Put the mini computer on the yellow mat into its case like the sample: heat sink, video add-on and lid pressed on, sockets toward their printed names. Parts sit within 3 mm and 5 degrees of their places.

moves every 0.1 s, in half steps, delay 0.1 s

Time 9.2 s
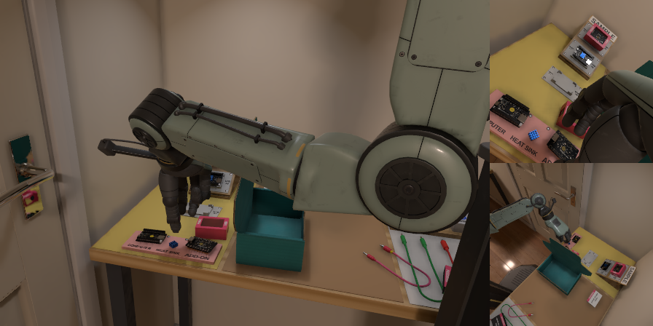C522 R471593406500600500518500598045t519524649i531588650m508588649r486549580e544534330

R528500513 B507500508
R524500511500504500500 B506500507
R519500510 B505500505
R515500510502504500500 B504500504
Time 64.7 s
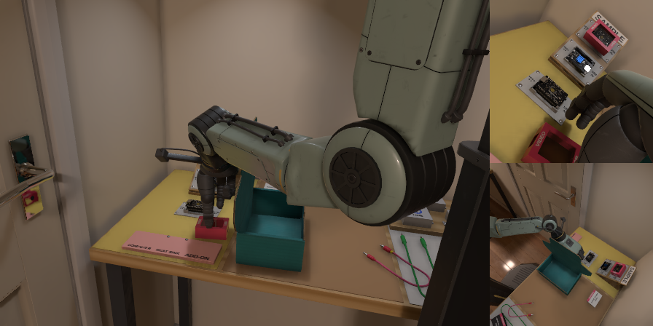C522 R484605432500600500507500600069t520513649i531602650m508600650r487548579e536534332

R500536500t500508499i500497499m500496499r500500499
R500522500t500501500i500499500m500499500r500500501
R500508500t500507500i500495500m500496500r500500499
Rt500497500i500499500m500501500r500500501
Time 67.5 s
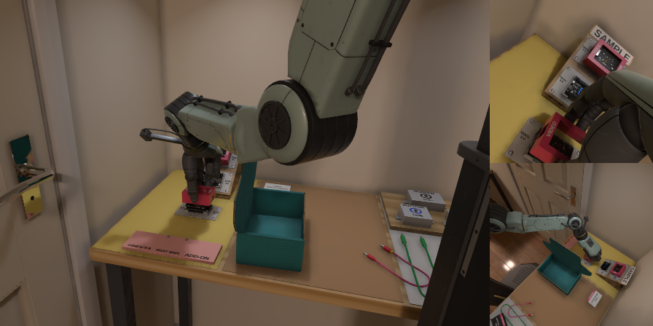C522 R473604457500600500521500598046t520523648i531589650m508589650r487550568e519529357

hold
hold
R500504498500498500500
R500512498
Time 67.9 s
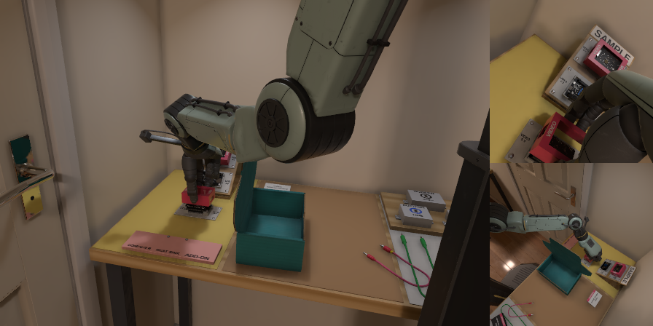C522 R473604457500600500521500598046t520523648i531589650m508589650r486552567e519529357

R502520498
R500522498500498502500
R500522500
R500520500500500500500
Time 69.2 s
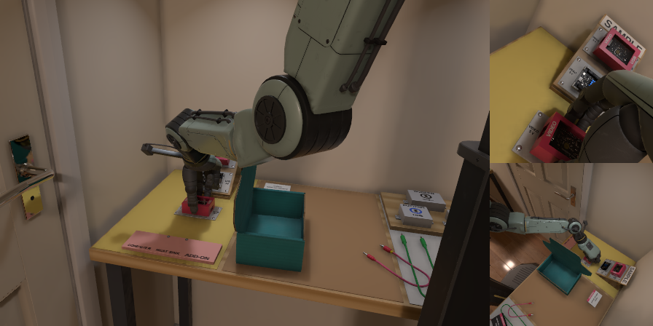C522 R473612457500600501520499598046t520523648i531589650m508589650r486552567e518528359

R504522496
R504526496
R504530496
R506530495
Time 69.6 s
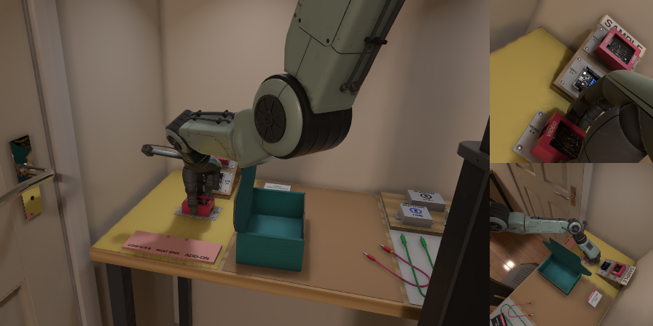C522 R473612457499600501520499598046t520523648i531588650m508588649r486552567e518528359

hold
hold
R504520496
R502510498
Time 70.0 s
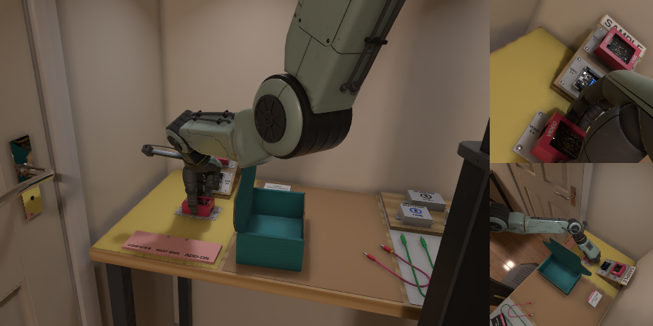C522 R473612457499600501520499598046t520523648i531588649m508588649r486552567e518528359

R502504498
R500500498
R500496500
R500492500
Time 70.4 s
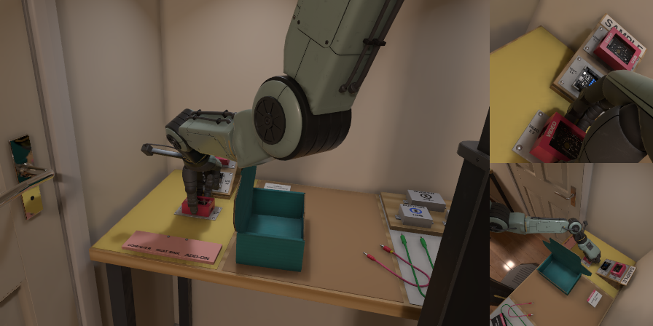C522 R473612457500600500520500598046t520523649i531588650m508588649r486552567e518529359

hold
R500492500
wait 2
R500496500t501518497i499492499m500491498
R500498500t500501500i500499500m500499500
Rt500499500i500501500m500501500
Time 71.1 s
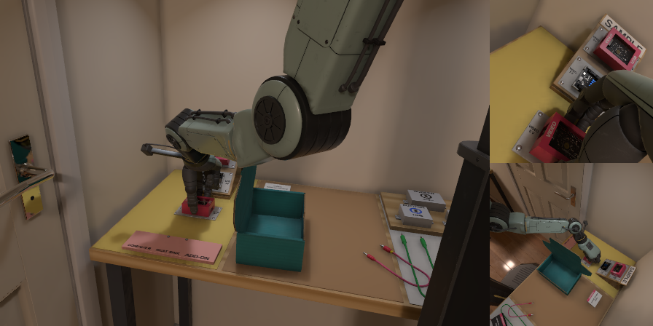C522 R473612457500600500520500598047t520522649i531589650m508589650r486552567e518529359

R500500500i500501500
Ri500501500m500501500
R502496498t500500499i500501500m500501500
R502484498t500496500i500505500m500505500r500500501
R500468498t500492500i500508500m500508500r500498505
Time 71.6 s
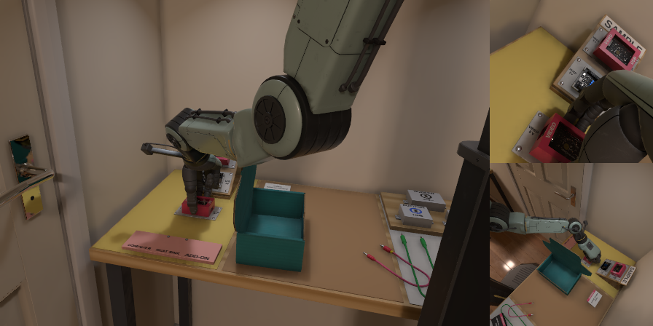C522 R473611457500600500520500598051t520520649i531591650m508590650r486552567e518529359

R499446494t500490500i500511500m500510500r500499506
R499428486t500490500i500512500m500511500r500499506
R492426465t500491500i500512500m500511500r501499506
R488434441t500490500i500511500m500511500r501499505
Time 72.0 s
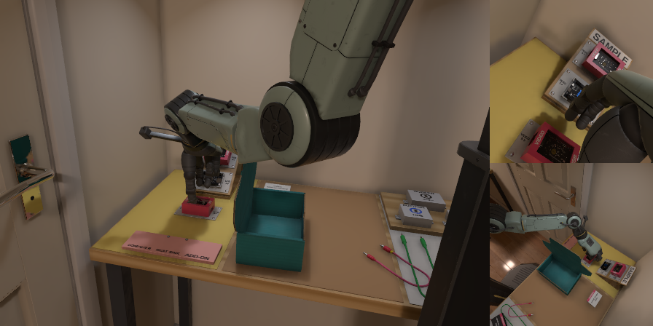C522 R473600456500600501520500598072t519511649i531602650m508601650r486551573e520530355

R485448427t500489500i500511500m500511500r501498505
R484458425r500499503
R488470441t500495500i500503500
R492482463
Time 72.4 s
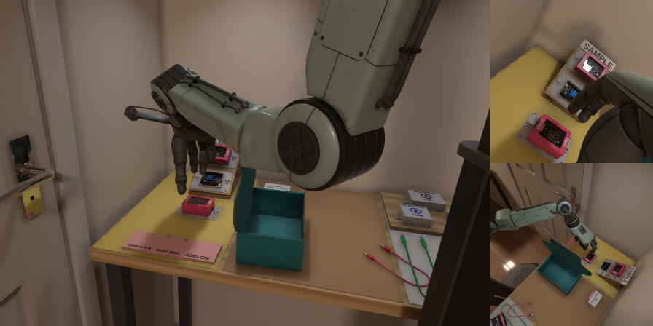C522 R470587441500600501520499598098t519498649i531616650m508614650r487549579e525533345

R496492482
hold
hold
hold
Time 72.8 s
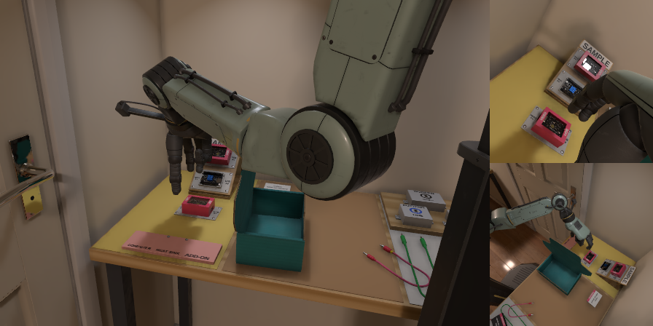C522 R469585436500600501520500598100t519496649i531616650m508615650r487549579e526533343

hold
hold
hold
hold
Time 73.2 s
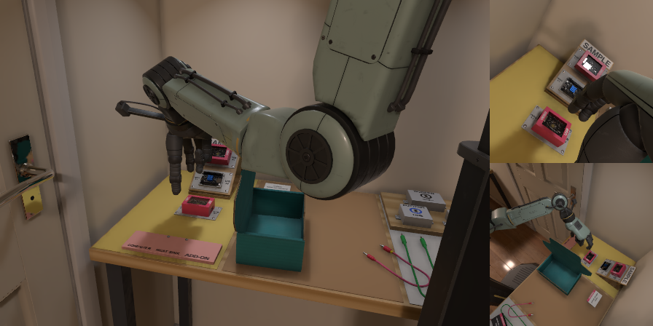C522 R469585436500600500520500598100t519496649i531616650m508615650r487549579e526533343

hold
hold
hold
hold
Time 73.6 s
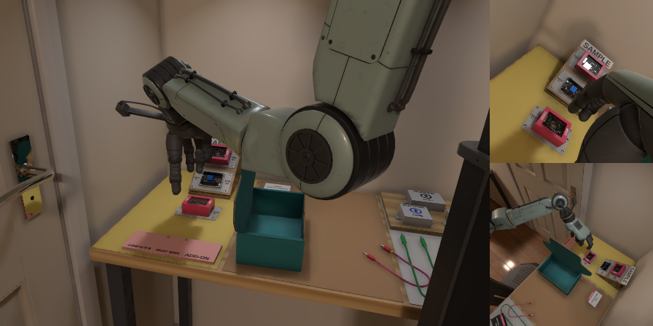C522 R469585436500600500520500598100t519496649i531616650m508615650r487549579e526533343

done
